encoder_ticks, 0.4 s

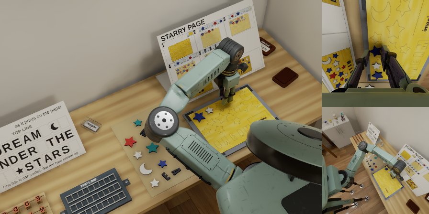R joints -34 109 82 106 69 93 16, 658 -176 909, 0 1 -100, -100 0 0, 30. Torso joints 585. Base. Camera -101 448 2147, 54 -25 -80, -48 -88 -5
1665,3292,2977,3251,2835,3103,2233,30,585,0,0,2048

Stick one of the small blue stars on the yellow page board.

1711,3287,2998,3241,2848,3084,2203,25,585,0,0,2048
